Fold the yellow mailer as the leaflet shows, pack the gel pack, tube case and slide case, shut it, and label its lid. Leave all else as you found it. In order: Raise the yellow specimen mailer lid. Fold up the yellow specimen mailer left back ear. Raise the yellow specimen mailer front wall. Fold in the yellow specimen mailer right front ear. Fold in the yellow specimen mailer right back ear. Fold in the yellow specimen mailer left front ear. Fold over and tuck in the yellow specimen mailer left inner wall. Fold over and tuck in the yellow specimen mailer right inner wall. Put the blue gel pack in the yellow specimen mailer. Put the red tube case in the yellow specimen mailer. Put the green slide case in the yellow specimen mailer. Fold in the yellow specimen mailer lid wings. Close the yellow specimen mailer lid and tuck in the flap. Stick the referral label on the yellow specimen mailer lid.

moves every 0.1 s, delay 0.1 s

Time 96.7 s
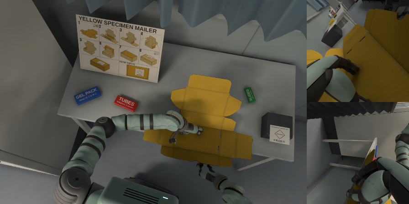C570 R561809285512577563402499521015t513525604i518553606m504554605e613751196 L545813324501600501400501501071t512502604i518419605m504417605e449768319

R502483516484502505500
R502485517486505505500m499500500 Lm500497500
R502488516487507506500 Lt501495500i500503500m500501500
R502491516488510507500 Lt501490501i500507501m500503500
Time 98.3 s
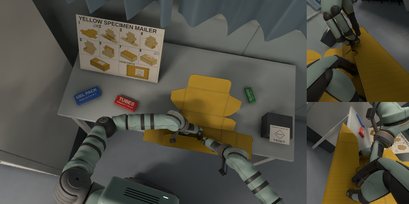C570 R564803308503598520424489564015t513525604i518553606m503552605e615750222 L545813324501600500400501501067t512500605i517422606m503419605e449767319

R495495485501514502500m500504501 Lm501501501
R494495481502516503500
R494495481503516503500
R493498481505515503500
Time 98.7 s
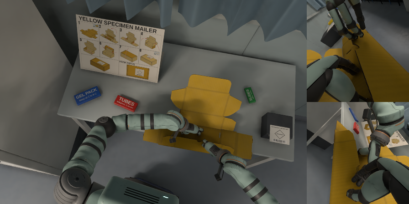C570 R562801302504598521436486576016t513525604i518553606m503555606e615751216 L545813324501600500400501501067t512500605i517422606m503419605e449767319

R493501481507515503500
R494502481509514503500m499500500
R496503482510514503500m500499500 Lt501501500
R498503484507513505500
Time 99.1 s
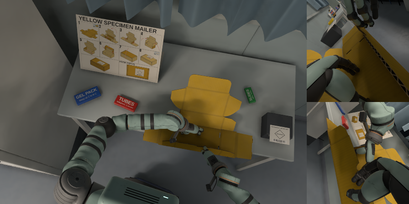C570 R560801294505595530456475586017t513525604i518553606m503556606e611760202 L545813324501600500400501501067t512500605i517421606m503419605e449767319

R502503487504512507500m500498500
R508502491500511509500
R511501494497510512500
R513502495496509513500
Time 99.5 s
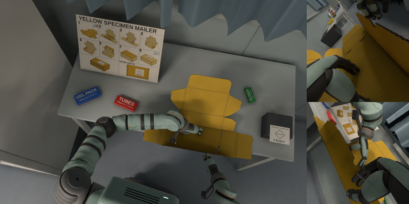C570 R562803288500594535478466591015t513525604i518553606m503554606e604766188 L545813324501600500400501501068t512500605i517421606m503419605e450767319

R514502495495509514500
R515502495495509514500m500500499
R514501495495509514500
R515501495495509514500
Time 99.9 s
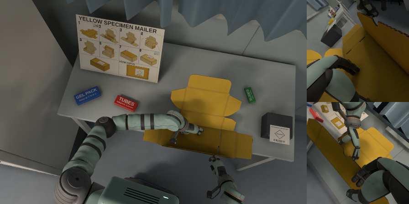C570 R567804286486594530496469595015t513525604i518553606m503553605e605763184 L546813324501600500400501501068t512500605i517421606m503419605e449767319

R515502496495509513500m501501500
R519504497496507511500
R524505499497505508500
R530506502498503505500
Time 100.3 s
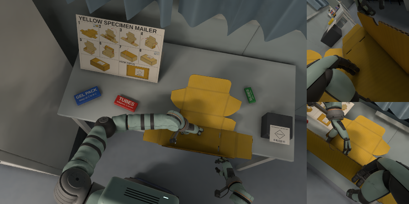C570 R576806284469591526514477596015t513525604i518553606m504553605e608754182 L545813324501600500400501501068t512500605i517421606m503419605e449767319

R533506505499502502500
R523501513m499501501
R507496522
R495494524
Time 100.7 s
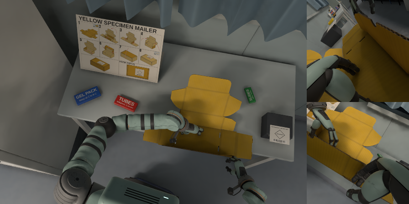C570 R587807288467591526518479596015t513525604i518553606m504554605e612748188 L546813324501600500400501501068t512500605i517421606m503419605e449767319

R487494522
R480496516
R474498510
R472498506i501502500
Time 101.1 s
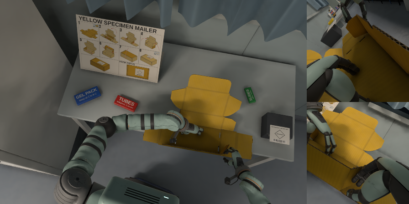C570 R582806296467591526518479596015t513525604i517552605m503554606e611755193 L546813324501600500400501501068t512500605i517421606m503419605e449767319

R471498505m500499500
R470499505
R473497504
R482487500
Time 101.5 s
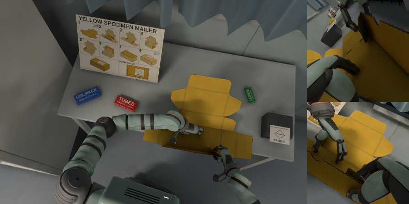C570 R569806299467591526518479596017t512524604i518555605m503554606e606768197 L546813324501600500400501501068t512500605i517421606m503419605e449767319

R492477495
R496472493i500499500
R497473494t501502500i500498500
R498483497
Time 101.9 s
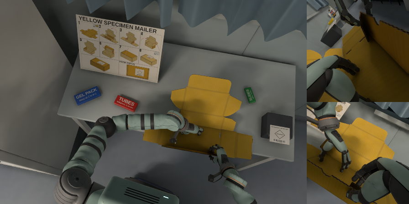C570 R566798297467591526518479596018t512524605i518555605m503554606e608765196 L546813324501600500400501501068t512500605i517421606m503419605e449767319

hold
hold
hold
Rt500499500
